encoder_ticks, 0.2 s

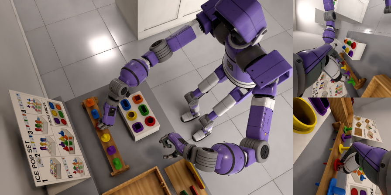R joints 94 3 -47 37 54 -42 -68, 775 -24 101, 62 -19 -76, 29 96 0, 3, tips 15 34 125, 16 60 126, 6 44 75, -10 40 66. L joints 81 50 -25 88 97 -84 -92, 581 248 242, 60 -15 -79, 24 97 0, 32, tips 15 -14 124, 15 -80 126, 7 -43 74, -10 -40 66. Torso joints 425. Base. Camera 788 426 1234, -23 -38 -90, -89 45 3
3114,2081,1515,2467,2664,1572,1272,3,15,34,125,16,60,126,6,44,75,-10,40,66,2965,2613,1763,3044,3156,1094,1003,32,15,-14,124,15,-80,126,7,-43,74,-10,-40,66,425,0,0,2048

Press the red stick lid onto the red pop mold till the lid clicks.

3114,2081,1515,2467,2664,1572,1272,0,16,45,121,17,48,122,6,44,72,-10,40,63,2965,2613,1763,3044,3156,1094,1003,32,15,-14,124,15,-80,126,7,-44,73,-10,-41,65,424,0,0,2048
